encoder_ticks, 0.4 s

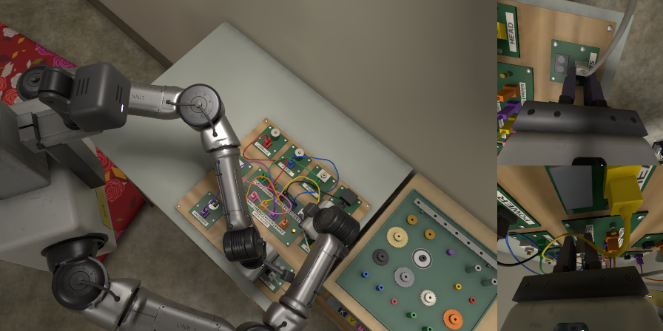R joints 77 41 -81 82 104 -80 -82, 579 -199 56, -14 41 -90, -87 -48 -8, 17. L joints 93 -21 -105 77 76 -58 42, 424 -300 56, 26 -33 -91, -87 -48 -8, 17. Torso joints 228. Base. Camera 329 -403 1185, 12 33 -94, 95 -31 1
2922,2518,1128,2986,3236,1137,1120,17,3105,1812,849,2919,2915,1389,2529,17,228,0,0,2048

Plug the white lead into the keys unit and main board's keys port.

2931,2488,1115,2942,3244,1093,1126,0,3082,1831,863,2913,2939,1407,2502,0,228,0,0,2048
